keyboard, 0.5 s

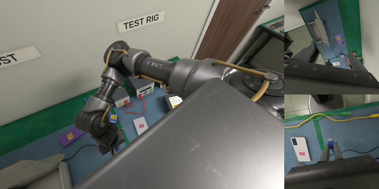R -127 667 125, 2 100 -5, -84 -1 -54, 15. L -485 289 94, 0 100 0, 4 0 100, 110. Base. Camera 770, 0 84 55, 100 0 0

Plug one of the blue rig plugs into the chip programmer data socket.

R> d94 r11 w101 i2 e22 x15
